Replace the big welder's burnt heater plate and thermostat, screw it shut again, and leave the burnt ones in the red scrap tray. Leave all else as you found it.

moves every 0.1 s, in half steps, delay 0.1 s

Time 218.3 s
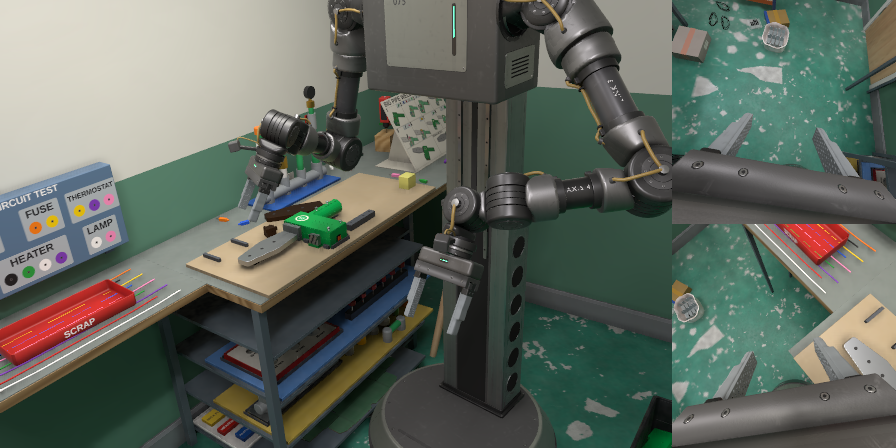C523 R438630584454587480460500591080e493617655 L533648483461582459428500570084e625590489

L501498502 B434497543
B431497544
B431497544
B433497543
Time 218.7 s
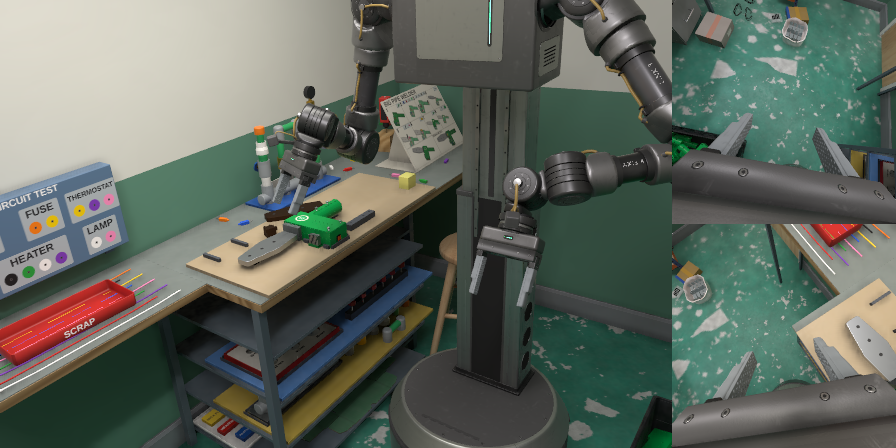C523 R460630588457587474449500586080e506617665 L568647500466582454420500560084e657590516

B438498540
B445498535
B454499530
B465499523
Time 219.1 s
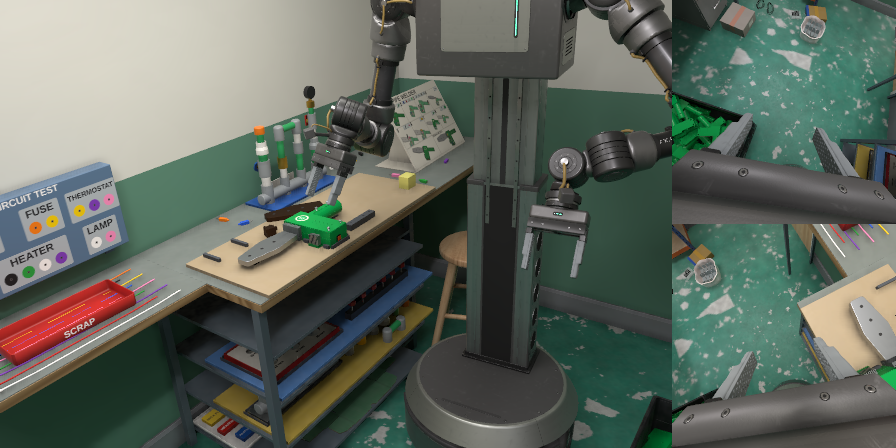C523 R481629595460586469439500579080e517617677 L597647519471582450414500551084e685590547

B477499514
L496504495 B489500507
B498500498
R496504495 B501500488
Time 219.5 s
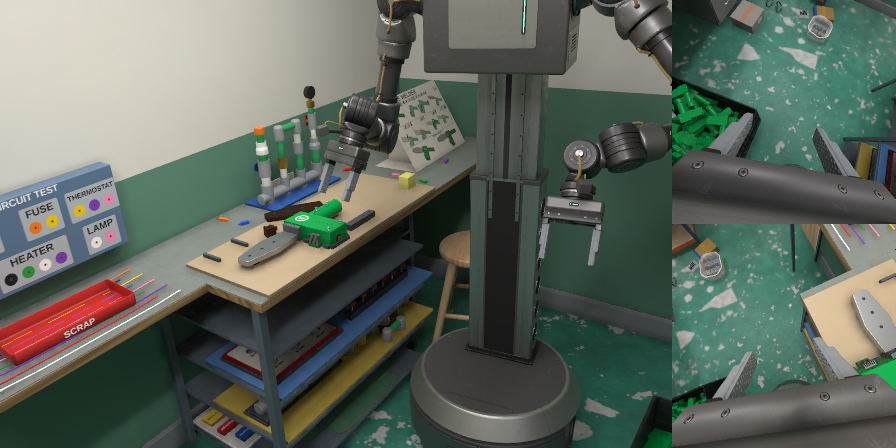C523 R487629598461586468436500577080e521617683 L606647527473582449412500548084e695590560

B501500478
R500500504 L497498501 B500500468
R501498507 B500500459
B500500450
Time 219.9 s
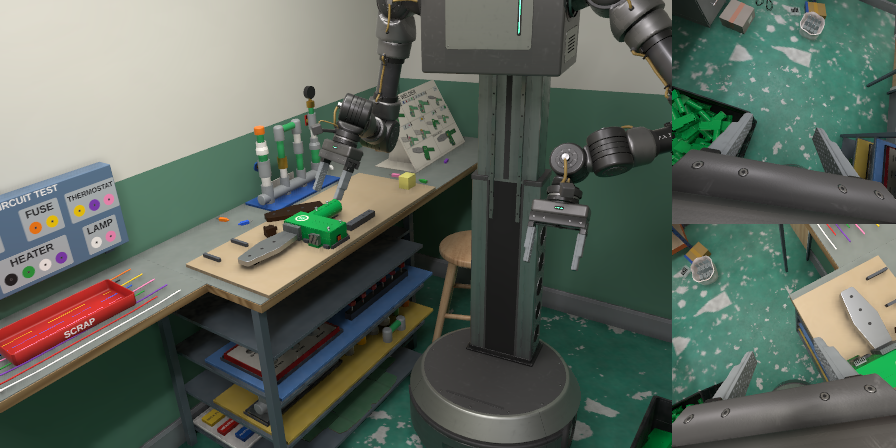C523 R482630606459587471442500581080e523617687 L596647526469582452416500554084e689590555

R497500501 B500500441
L496502498 B500500434
R497500501500502500500 B500500429
B500500423
